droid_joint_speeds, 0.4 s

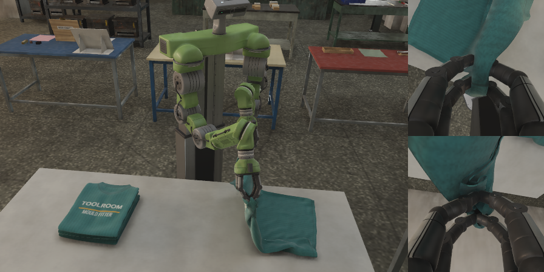R joints 1 -5 66 67 126 125 64, 606 -255 313, 45 -19 -88, 40 92 1, 0, tips 18 0 146, 18 8 148, -18 6 146, -18 -5 146. L joints -51 -44 81 97 104 151 -129, 337 -31 315, 37 -12 -92, -33 -94 -1, 0, tips 18 6 147, 18 -8 148, -18 -7 148, -18 4 146. Torso joints 808. Base. Camera 1313 -945 1160, -71 48 -51, 55 83 1

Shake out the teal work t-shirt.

[0.12, -0.09, -0.08, 0.04, -0.01, 0.05, 0.02, 1.00, 0.000, 0.000, 0.000, 0.000, 0.000, 0.000, 0.000, 0.000, 0.000, 0.000, 0.000, 0.000, -0.16, 0.09, -0.10, -0.18, 0.13, -0.05, 0.17, 1.00, 0.000, 0.000, 0.000, 0.000, 0.000, 0.000, 0.000, 0.000, 0.000, 0.000, 0.000, 0.000, 0.004, 0.000, 0.000, 0.000]
